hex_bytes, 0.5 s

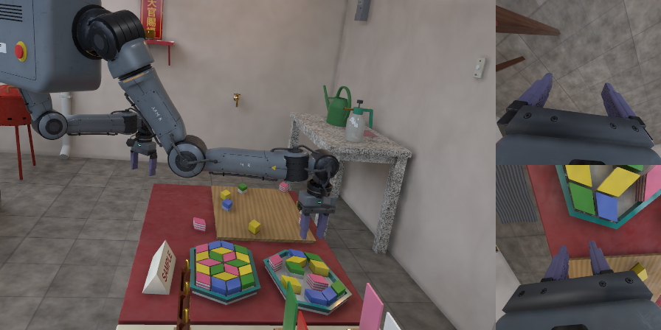R 238 520 1077, 0 100 0, -97 0 -23, 40. L -374 577 1644, 0 100 0, -83 0 56, 94. Base. Camera 1340, 3 30 95, 99 -11 0

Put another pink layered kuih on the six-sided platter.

2AD6817E57F57ED88093E800800800800800800000800800800
